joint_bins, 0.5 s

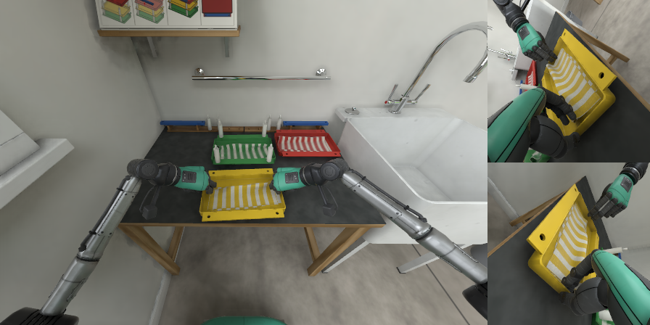R joints 40 45 -41 101 73 -55 -67, 538 -129 22, 43 1 -90, 0 100 1, 0, tips 15 36 125, 24 48 125, 8 50 125, -10 43 56, -22 42 51. L joints 24 26 -13 107 56 -76 -73, 524 146 42, 42 1 -91, -5 100 -1, 19, tips 15 -30 124, 23 -64 125, 6 -64 125, -10 -40 66, -22 -39 60. Torso joints 199. Base. Head 0 33. Camera 167 1 510, 73 0 -69, 0 -100 0

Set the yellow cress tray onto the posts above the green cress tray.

128 128 128 128 128 128 128 0 128 128 128 128 128 128 128 128 128 128 128 128 128 128 128 124 127 126 122 127 136 122 54 128 128 128 128 128 128 128 128 128 128 128 128 128 128 128 128 128 128 128 128 128
